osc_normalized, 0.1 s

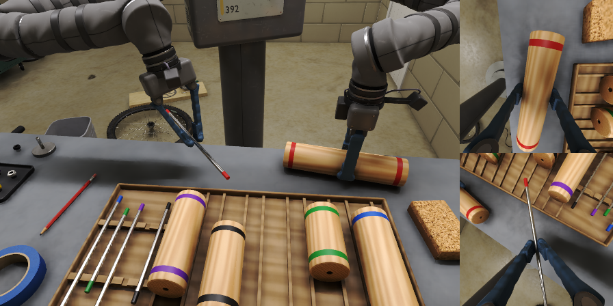R 379 -212 92, 19 20 -96, 32 -94 -13, 6. L 486 107 34, 0 -1 -100, 86 -50 0, 58. Camera 912 -232 475, -76 14 -63, 22 97 -5

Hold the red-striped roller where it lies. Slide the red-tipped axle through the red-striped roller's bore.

[-0.045, 0.045, -0.032, 0.026, 0.020, 0.111, 1.00, 0.000, 0.000, 0.000, 0.000, 0.000, 0.000, 0.22]
